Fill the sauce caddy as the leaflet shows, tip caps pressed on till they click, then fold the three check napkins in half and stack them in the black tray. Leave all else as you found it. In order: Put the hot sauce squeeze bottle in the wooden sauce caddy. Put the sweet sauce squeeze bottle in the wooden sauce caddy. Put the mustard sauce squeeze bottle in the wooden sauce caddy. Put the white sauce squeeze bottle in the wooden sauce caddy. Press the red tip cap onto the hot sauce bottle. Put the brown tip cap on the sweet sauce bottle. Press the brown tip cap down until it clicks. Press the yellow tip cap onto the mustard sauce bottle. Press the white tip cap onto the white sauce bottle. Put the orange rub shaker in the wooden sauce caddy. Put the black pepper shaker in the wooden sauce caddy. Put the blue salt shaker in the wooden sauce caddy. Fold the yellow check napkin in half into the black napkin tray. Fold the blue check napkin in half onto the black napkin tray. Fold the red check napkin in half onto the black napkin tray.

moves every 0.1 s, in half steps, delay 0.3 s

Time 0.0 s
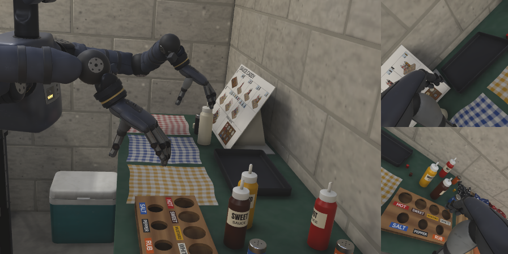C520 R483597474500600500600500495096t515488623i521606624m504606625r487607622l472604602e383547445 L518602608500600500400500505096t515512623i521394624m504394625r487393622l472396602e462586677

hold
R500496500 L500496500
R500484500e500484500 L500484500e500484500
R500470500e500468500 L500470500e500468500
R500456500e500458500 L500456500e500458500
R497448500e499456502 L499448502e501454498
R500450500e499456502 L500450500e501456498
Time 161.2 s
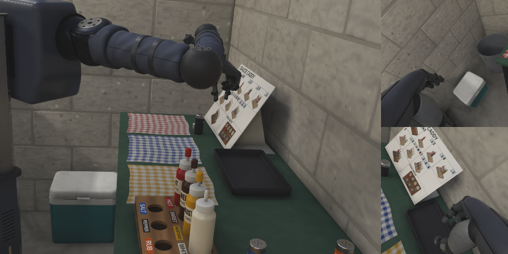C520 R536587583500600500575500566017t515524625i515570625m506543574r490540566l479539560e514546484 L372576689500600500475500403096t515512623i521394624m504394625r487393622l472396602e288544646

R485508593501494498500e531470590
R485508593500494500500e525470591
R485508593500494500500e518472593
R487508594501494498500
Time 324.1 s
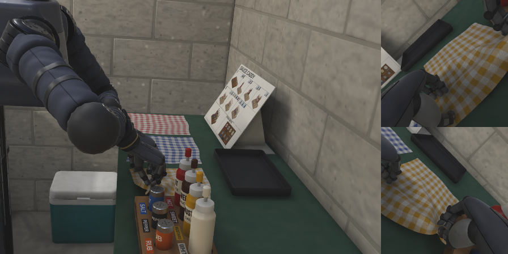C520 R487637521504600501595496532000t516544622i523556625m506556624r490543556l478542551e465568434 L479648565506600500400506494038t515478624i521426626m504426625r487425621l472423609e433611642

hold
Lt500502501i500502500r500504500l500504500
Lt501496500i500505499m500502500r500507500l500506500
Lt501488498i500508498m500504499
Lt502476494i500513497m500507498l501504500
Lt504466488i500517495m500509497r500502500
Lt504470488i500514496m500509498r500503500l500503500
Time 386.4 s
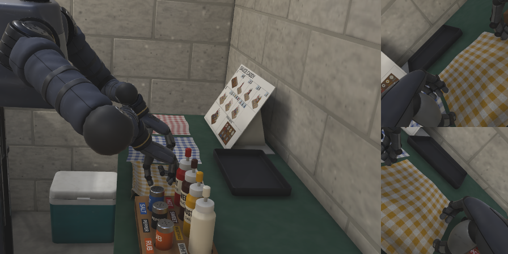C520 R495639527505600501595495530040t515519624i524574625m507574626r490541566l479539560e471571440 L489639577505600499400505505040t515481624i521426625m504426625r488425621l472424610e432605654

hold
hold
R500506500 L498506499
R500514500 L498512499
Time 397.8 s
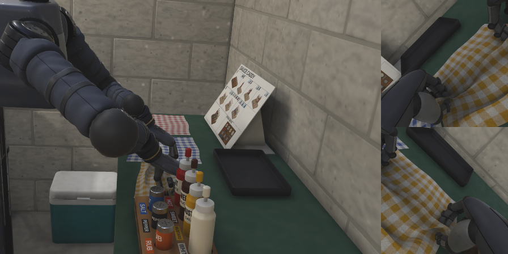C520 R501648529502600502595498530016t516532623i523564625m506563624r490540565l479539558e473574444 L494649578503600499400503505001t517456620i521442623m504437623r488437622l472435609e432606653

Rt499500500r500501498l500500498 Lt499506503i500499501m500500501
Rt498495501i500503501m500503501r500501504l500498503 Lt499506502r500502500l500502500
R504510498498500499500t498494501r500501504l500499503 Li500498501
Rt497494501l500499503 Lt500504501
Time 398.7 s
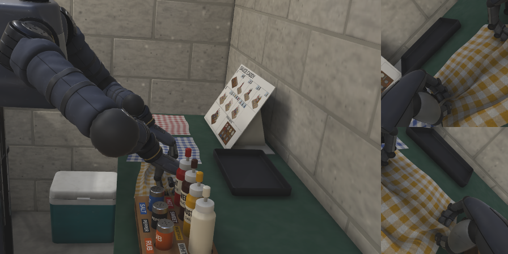C520 R501648530502600501595497530020t516530624i523565625m507565625r490541565l479538559e473574444 L494649578503600499400503505006t516462622i521442624m504438624r488443622l472441609e432606653

R510506497t499501500i500499500m500499500 L506504502t500493498i500504499m500501500r500501500l500501500
Rt499509498i500496499m500496499r500500499l500501499 L506504502t501485494i499508497m500503498r500503500l500503500
Rt498501500i500495500m500496500r499500500l500501500 Lt501484494i499508497m500504499
R507506498
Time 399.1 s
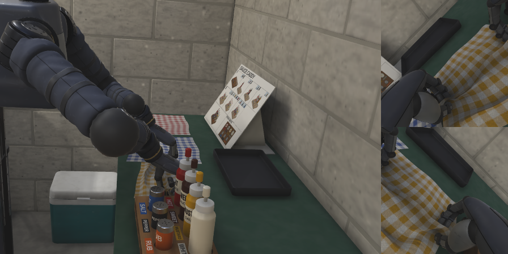C520 R501648530502600501595498531016t517530625i523561625m507562625r490540566l479539559e473574444 L494648578503600499400503505007t516462623i521441625m504439625r487441622l472439609e433606653

Ri500496501m500496501r500500501 Lm500503499
Ri500495500m500496500 Li500507498m500503499
Ri500494499m500495500
Ri500493499m500495500 Lr500501500
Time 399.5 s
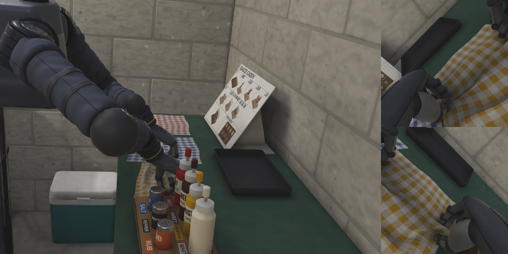C520 R502648530502600501595498530013t517529625i524557625m507558625r490540566l478539559e474573444 L495649578503600499400503505001t516458622i520443624m504440624r487444622l472442609e433606653

Ri500495499m500495500 Lt501487495m500504499l500501500
Rm500495500 Li500508497
Rt499511497i499498499m499497498r500500499
Rt499519495i498495498m499495497r500500497l501500498 L502502501r500501500
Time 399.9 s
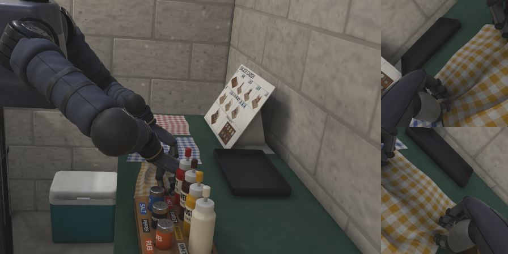C520 R502648530502600501595498530008t517528625i524550625m507552625r490540566l478540559e474573445 L495649578503600499400503505001t516458622i521443624m504440624r487444622l472442609e433606653

R505504497t500526492i497493497m499493495 L502500501
R504500498r500500497l501500497 L502498501
R504494498i498491496r500500497 L502494501
R504490498i498490496m499493497r500500497l501500498 L502488501
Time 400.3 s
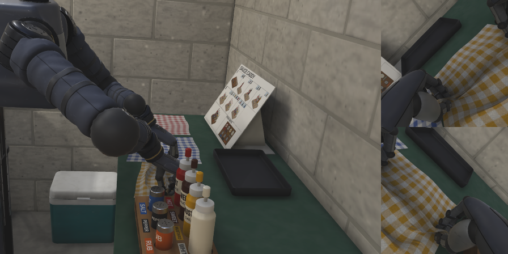C520 R502648529502600501595498530000t517532624i523547624m506547624r490540565l478540559e474573445 L495648578503600499400503505001t516458622i522443624m504441624r487445622l472443609e433606653

R501486498r500500497l500500498 L501484498
R500484500t501521493r500500497l500500498 L500484500t501486494l500501500
R500482500t501522492m500493496l500500498 L500484500i499509497
R500482500m500492496r500501498l500501498e506484499 L500484500
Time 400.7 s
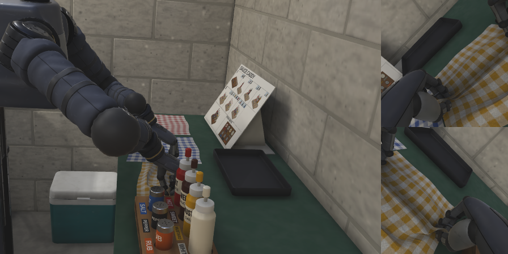C520 R503647529502600501595498530000t516535624i525548625m506547624r490540561l479540556e473573444 L495647579502600499400502504000t516458622i522443624m504441625r487445622l472443609e433605653

R500484500i496490496l500501498 L500484500
R500484500r500501498 L500484500m500504499e510490503
R498486499t501523492r499501499l500501499 L500484500r500501500
R500486500l500501499 L500486500
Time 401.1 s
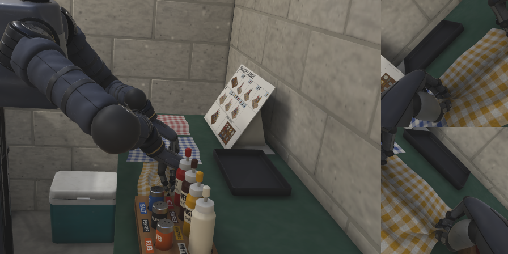C520 R503643529502600501595498530000t516535625i524547625m507546624r490540558l479540553e474571444 L495644579503600499400503504000t516458622i521443625m504441625r487445622l472444609e434604653

Rr500502499
hold
Rm497491495
hold
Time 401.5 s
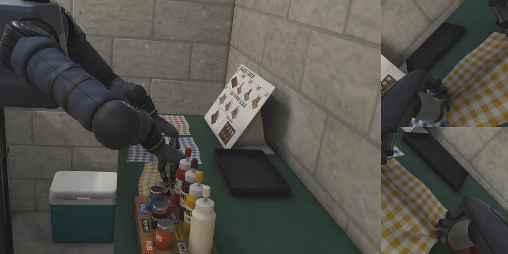C520 R503640529502600501595498530000t516535625i524547625m507546625r490541557l478541552e474569443 L495640579503600499400503504000t516458622i521443625m504442625r487446622l472444609e436603654

L500500500
R500494500 L502494501
R500488500 L502488501
R501484498 L502484501
R503480500 L503480502
R503474500 L506474502500502500500
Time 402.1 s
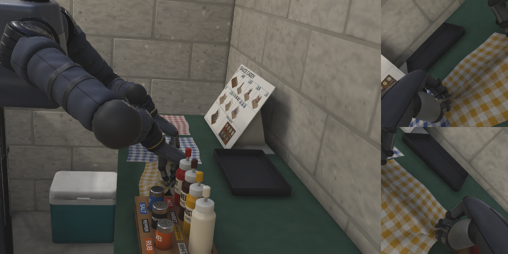C520 R503640529502600501595498530000t516535625i524547625m508546625r490543556l478542551e474569443 L495640579502600499400503505000t516458622i521443625m504442625r487446622l472444609e436603654

R506470499501498498500 L506472502
R506468499 L508468503501502498500
R507464498 L508464503
R508462499 L511460506
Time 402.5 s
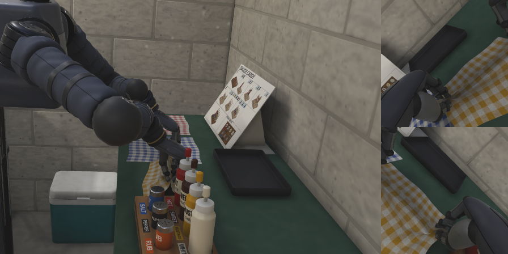C520 R503635529502600501595497530000t516535625i524547625m507546625r490543556l478542551e474567442 L496635579503600499400503505000t516458622i521443625m504442625r487446622l472444609e438602654

R512462501498498499500 L512462507
R515460504e507476501 L515460507
R516460505e509474502 L517462508500500497500
R519462505501500498500e508474503 L518462509
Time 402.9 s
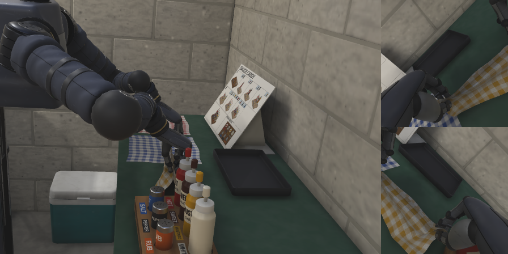C520 R505628529503600502595497531000t516535625i524548625m507546625r490543556l478542551e474563441 L498628580503600500400503506000t516458622i521443625m504442625r487446622l472444609e440599654

R519464505 L519464512
R521466506 L521466512
R524470509 L523470513
R529474512 L526474515501500498500e513478510
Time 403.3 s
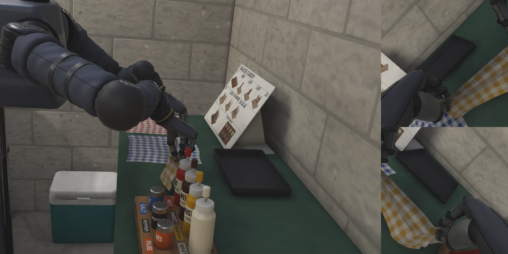C520 R508619530504600501595496532000t516535625i524548625m507546625r490543556l478542551e476558441 L501620581505600499400505506000t516458622i522443625m504442625r487446622l472444609e444596654

R530480514 L531478519
R532484515500500497500 L534484522500500500500
R533488516 L534490522i499510497
R536492518500498500500 L535492523
